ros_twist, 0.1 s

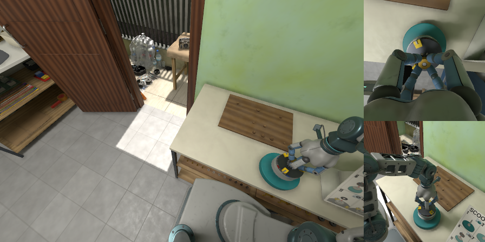R 378 -176 950, 0 0 -100, -62 -78 0, 23, tips 0 -21 156, 21 0 157, 0 22 157, -21 0 156. Base. Camera 5 192 1540, 51 23 -83, 41 -91 0

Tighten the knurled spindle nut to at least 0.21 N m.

twist: {linear: {x: 0.000, y: 0.000, z: 0.000}, angular: {x: 0.00, y: 0.00, z: 0.00}}
gripper: {position: 0.008}
thumb: {thumb_x: 0.000, thumb_y: 0.048, thumb_z: -0.039}
index: {index_x: -0.069, index_y: 0.000, index_z: -0.060}
middle: {middle_x: 0.000, middle_y: -0.069, middle_z: -0.070}
ring: {ring_x: 0.068, ring_y: 0.000, ring_z: -0.059}
cmd_vel: {linear: {x: 0.000, y: 0.000}, angular: {z: 0.00}}
